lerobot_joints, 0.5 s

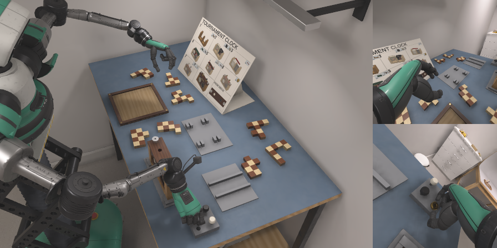R joints 75 30 -101 73 43 -79 115, 572 -226 19, 0 -1 -100, 55 -83 0, 19, tips 17 23 106, 17 71 108, 6 43 74, -10 40 66, -21 39 60. L joints 100 91 -116 90 159 -36 -44, 488 409 207, 16 -61 -78, -96 7 -26, 41, tips 14 -19 125, 24 -75 126, 6 -74 125, -10 -40 66, -21 -39 59. Torso joints 319. Base. Camera 520 -858 1096, 4 71 -70, 100 -5 0
{"right_j1.pos": 74.6, "right_j2.pos": 30.2, "right_j3.pos": -101.0, "right_j4.pos": 73.2, "right_j5.pos": 42.9, "right_j6.pos": -79.0, "right_j7.pos": 114.7, "right_grip.pos": 20, "right_thumb_x.pos": 16.7, "right_thumb_y.pos": 22.8, "right_thumb_z.pos": 106.2, "right_index_x.pos": 16.9, "right_index_y.pos": 70.7, "right_index_z.pos": 107.7, "right_middle_x.pos": 6.2, "right_middle_y.pos": 43.3, "right_middle_z.pos": 73.8, "right_ring_x.pos": -10.0, "right_ring_y.pos": 40.4, "right_ring_z.pos": 66.1, "right_little_x.pos": -20.9, "right_little_y.pos": 39.0, "right_little_z.pos": 59.5, "left_j1.pos": 99.9, "left_j2.pos": 90.8, "left_j3.pos": -115.9, "left_j4.pos": 90.0, "left_j5.pos": 158.7, "left_j6.pos": -35.5, "left_j7.pos": -43.6, "left_grip.pos": 42, "left_thumb_x.pos": 14.4, "left_thumb_y.pos": -18.9, "left_thumb_z.pos": 124.6, "left_index_x.pos": 24.1, "left_index_y.pos": -74.8, "left_index_z.pos": 125.9, "left_middle_x.pos": 6.5, "left_middle_y.pos": -74.4, "left_middle_z.pos": 125.3, "left_ring_x.pos": -10.2, "left_ring_y.pos": -40.2, "left_ring_z.pos": 66.0, "left_little_x.pos": -21.2, "left_little_y.pos": -39.5, "left_little_z.pos": 59.1, "t1.pos": 318.8, "forward.pos": 0.0, "left.pos": 0.0, "turn_left.pos": 0.0}

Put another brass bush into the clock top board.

{"right_j1.pos": 75.5, "right_j2.pos": 29.8, "right_j3.pos": -102.7, "right_j4.pos": 72.9, "right_j5.pos": 43.8, "right_j6.pos": -78.3, "right_j7.pos": 115.4, "right_grip.pos": 13, "right_thumb_x.pos": 17.7, "right_thumb_y.pos": 27.8, "right_thumb_z.pos": 106.2, "right_index_x.pos": 17.9, "right_index_y.pos": 66.6, "right_index_z.pos": 107.2, "right_middle_x.pos": 6.2, "right_middle_y.pos": 43.3, "right_middle_z.pos": 73.9, "right_ring_x.pos": -10.0, "right_ring_y.pos": 40.3, "right_ring_z.pos": 66.2, "right_little_x.pos": -20.6, "right_little_y.pos": 39.0, "right_little_z.pos": 59.6, "left_j1.pos": 99.9, "left_j2.pos": 90.8, "left_j3.pos": -115.9, "left_j4.pos": 89.9, "left_j5.pos": 158.7, "left_j6.pos": -35.5, "left_j7.pos": -43.6, "left_grip.pos": 43, "left_thumb_x.pos": 14.5, "left_thumb_y.pos": -18.5, "left_thumb_z.pos": 124.6, "left_index_x.pos": 24.1, "left_index_y.pos": -75.2, "left_index_z.pos": 125.9, "left_middle_x.pos": 6.4, "left_middle_y.pos": -74.7, "left_middle_z.pos": 125.2, "left_ring_x.pos": -10.3, "left_ring_y.pos": -40.3, "left_ring_z.pos": 65.6, "left_little_x.pos": -20.9, "left_little_y.pos": -39.5, "left_little_z.pos": 59.1, "t1.pos": 318.6, "forward.pos": 0.0, "left.pos": -0.1, "turn_left.pos": 0.0}
